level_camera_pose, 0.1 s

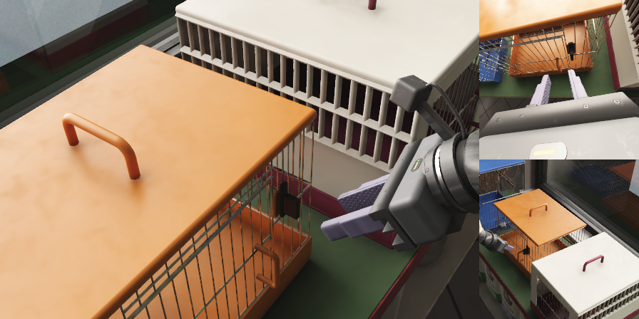R 86 426 390, -64 69 33, 50 4 87, 36. Camera 1297, -4 66 75, 100 5 0
R521606348436569533550504587036

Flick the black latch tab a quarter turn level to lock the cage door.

R522610349428557540551504586036
